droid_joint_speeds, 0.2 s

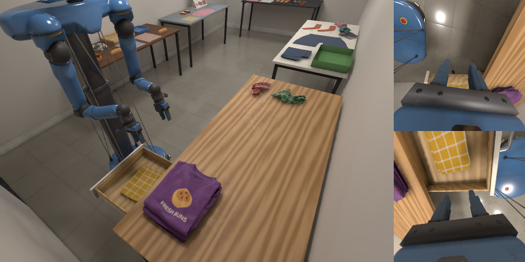R joints -16 -12 120 -4 -92 -77, 401 -140 912, 26 1 -96, -96 -3 -26, 44. L joints -21 -11 118 -6 -93 -68, 403 117 911, 26 0 -96, 96 3 26, 44. Torso joints 767. Base. Camera 1200 -659 1798, -42 60 -68, 84 54 -4

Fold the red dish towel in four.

[0.00, -0.02, 0.03, 0.00, 0.00, 0.00, 0.53, -0.01, -0.02, 0.02, -0.01, 0.00, 0.01, 0.53, 0.000, -0.006, 0.234, 0.02]
